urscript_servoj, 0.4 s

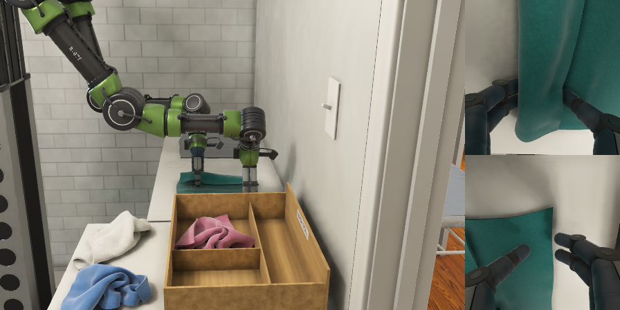R joints 1 29 60 40 -90 88, 637 -164 38, 0 1 -100, 0 -100 -1, 30, tips 0 -24 145, 12 23 147, -12 23 147. L joints -22 8 86 39 -79 110, 486 -24 20, 0 -3 -100, 0 -100 3, 44, tips 0 30 145, 12 -31 146, -12 -31 146. Torso joints 695. Base. Camera 494 -1484 602, 7 94 -32, 100 -7 1
servoj([0.0257, 0.4999, 1.0557, 0.7031, -1.5762, 1.5397]) # right
rq_move(193) # right
set_thumb([0.000, -0.024, 0.145]) # right
set_index([0.012, 0.023, 0.147]) # right
set_middle([-0.012, 0.023, 0.147]) # right
servoj([-0.3912, 0.1468, 1.5080, 0.6799, -1.3772, 1.9213]) # left
rq_move(166) # left
set_thumb([0.000, 0.030, 0.145]) # left
set_index([0.012, -0.031, 0.146]) # left
set_middle([-0.012, -0.031, 0.146]) # left
set_torso([0.695])
set_base([0.000, 0.000, 0.0000])

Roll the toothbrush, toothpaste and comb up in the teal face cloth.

rq_move(194) # right
set_thumb([0.000, -0.025, 0.145]) # right
set_middle([-0.012, 0.024, 0.147]) # right
servoj([-0.3871, 0.1439, 1.5115, 0.6802, -1.3798, 1.9187]) # left
rq_move(185) # left
set_thumb([0.000, 0.026, 0.145]) # left
set_index([0.012, -0.025, 0.146]) # left
set_middle([-0.012, -0.027, 0.146]) # left
set_base([0.000, 0.000, 0.0002])
